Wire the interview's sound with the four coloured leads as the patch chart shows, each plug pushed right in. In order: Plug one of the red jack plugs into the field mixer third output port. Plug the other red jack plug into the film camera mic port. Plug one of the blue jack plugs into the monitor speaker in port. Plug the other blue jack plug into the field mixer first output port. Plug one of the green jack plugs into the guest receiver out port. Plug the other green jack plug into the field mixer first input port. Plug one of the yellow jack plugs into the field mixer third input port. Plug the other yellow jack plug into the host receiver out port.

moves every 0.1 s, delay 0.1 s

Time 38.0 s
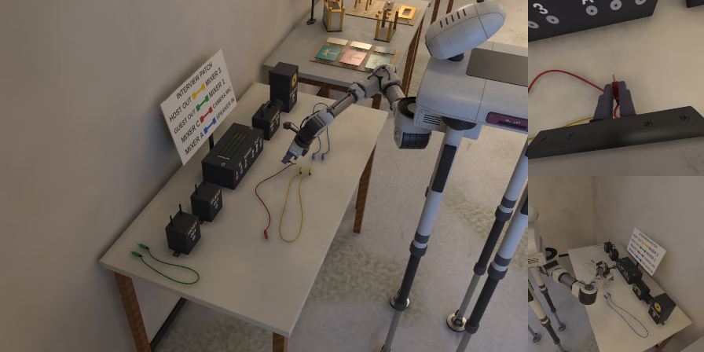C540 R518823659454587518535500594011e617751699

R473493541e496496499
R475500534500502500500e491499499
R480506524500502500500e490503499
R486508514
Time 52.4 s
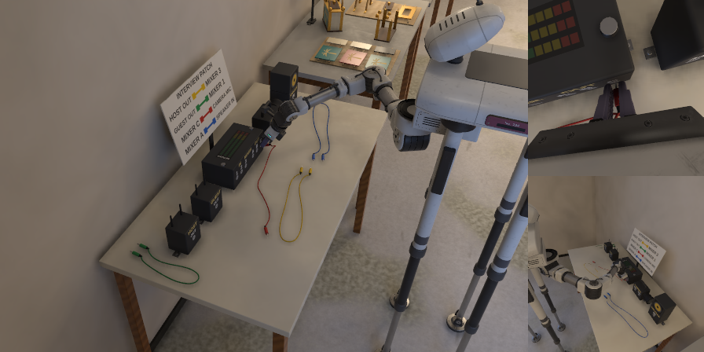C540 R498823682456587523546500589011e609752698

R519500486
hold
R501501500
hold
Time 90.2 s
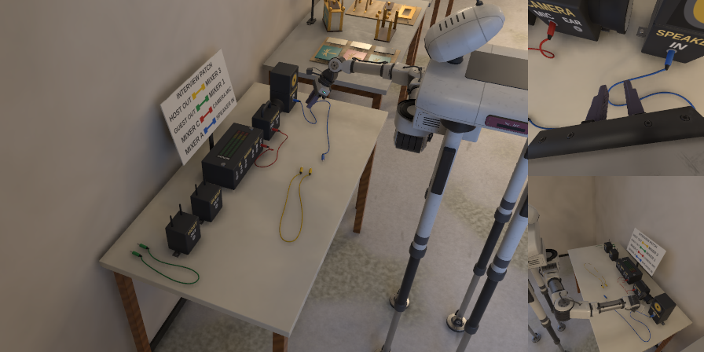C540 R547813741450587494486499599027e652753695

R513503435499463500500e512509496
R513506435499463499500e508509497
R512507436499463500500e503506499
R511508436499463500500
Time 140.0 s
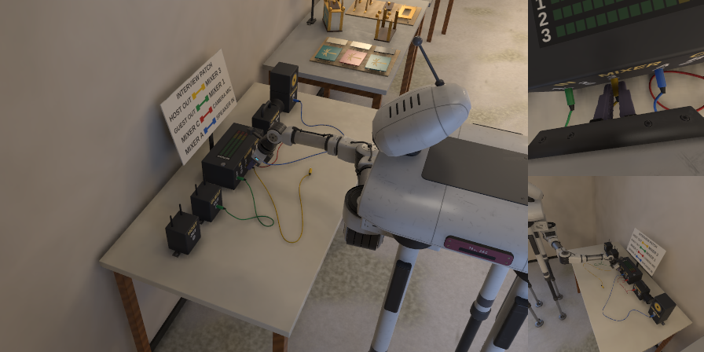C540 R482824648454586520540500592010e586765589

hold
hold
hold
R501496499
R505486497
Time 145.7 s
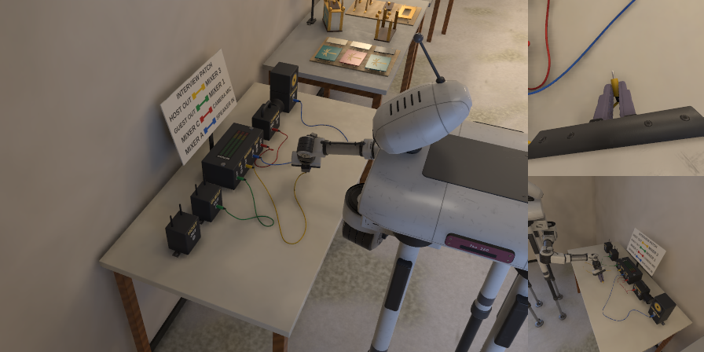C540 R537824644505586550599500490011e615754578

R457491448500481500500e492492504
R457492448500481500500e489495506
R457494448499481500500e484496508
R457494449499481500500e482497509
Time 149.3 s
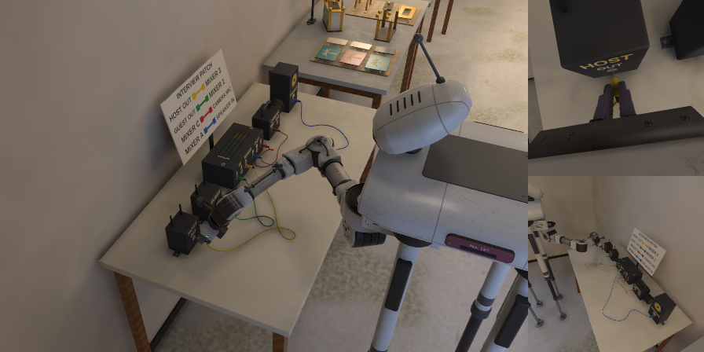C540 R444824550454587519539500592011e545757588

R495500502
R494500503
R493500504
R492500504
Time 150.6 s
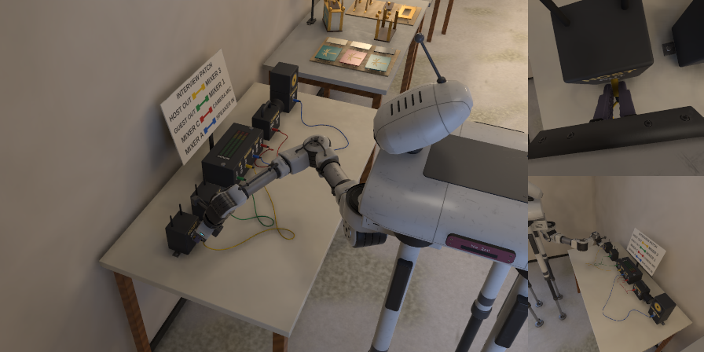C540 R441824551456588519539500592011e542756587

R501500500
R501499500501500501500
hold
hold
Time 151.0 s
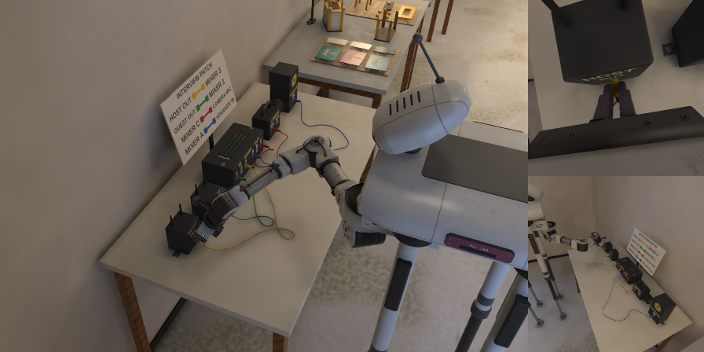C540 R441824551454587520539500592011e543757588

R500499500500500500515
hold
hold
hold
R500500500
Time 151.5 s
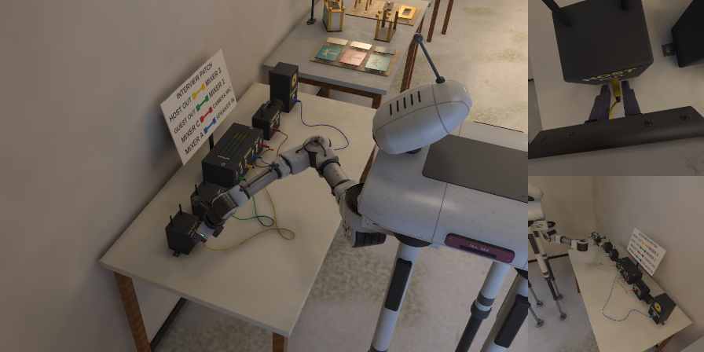C540 R441824551454587520539500592026e543757588

hold
R500499500
R504490498
R510479496
R517471493e511481502
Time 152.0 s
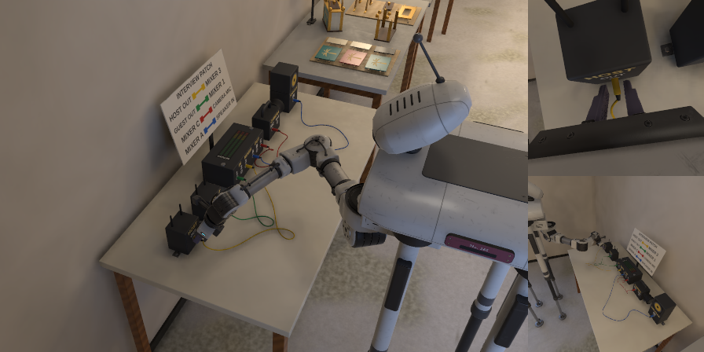C540 R442821551454587520539500592026e543756588

R522467490500500500520e515477503
R528463487e519476503
R532459485500500500540e521476502
R532463486e521479501
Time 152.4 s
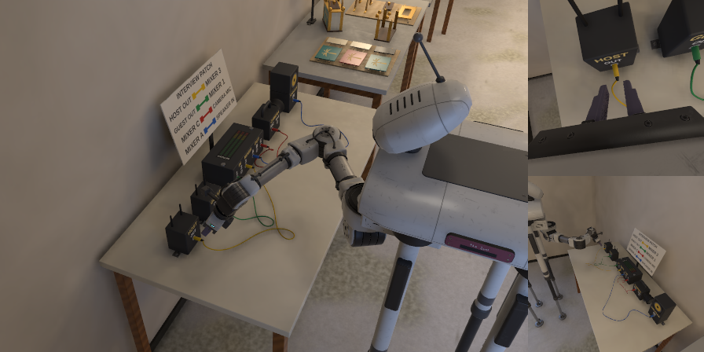C540 R453805545454586520539500592031e552745589

R528468488500500500540e519481500
R521476490499500499540
R515483493499500499526
R508491496
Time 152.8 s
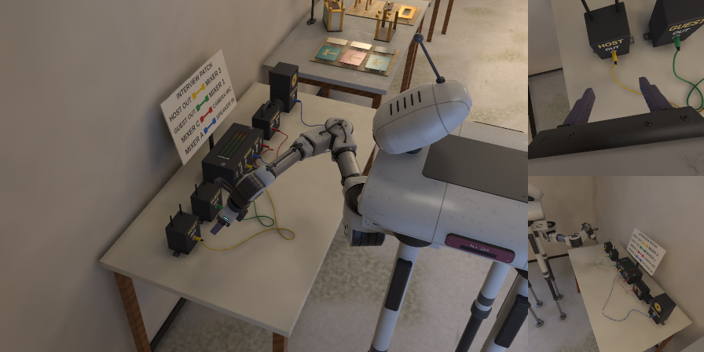C540 R462795542454587520539500592081e557740589

hold
hold
R500500500
hold
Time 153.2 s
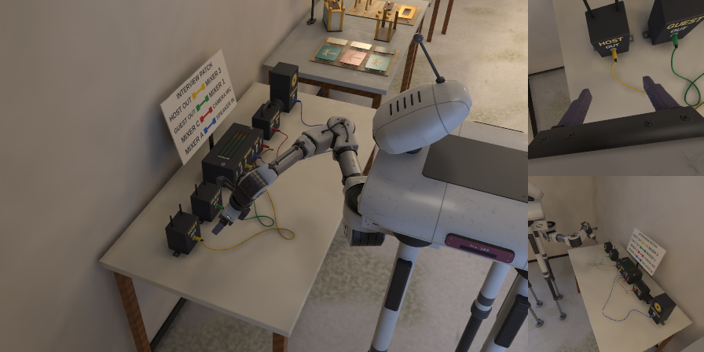C540 R464793541454587520539500592086e559739589

hold
hold
hold
hold
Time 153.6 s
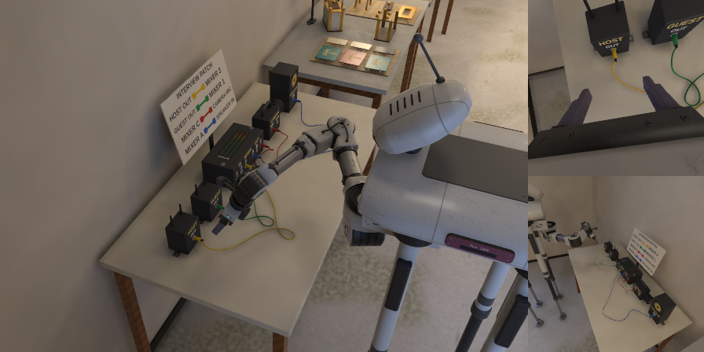C540 R464793541454587520539500592086e559739589

hold
hold
hold
hold
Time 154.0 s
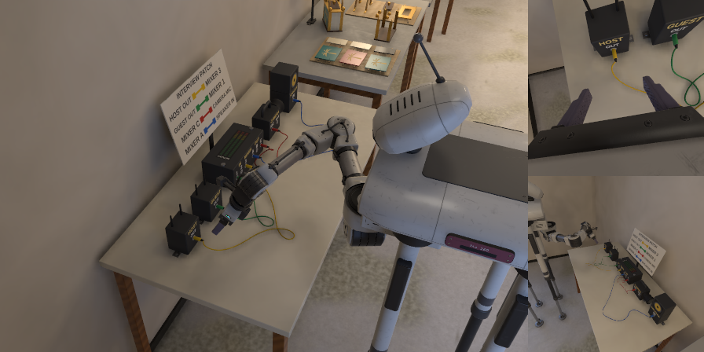C540 R464793541454587520539500592086e559739589

done
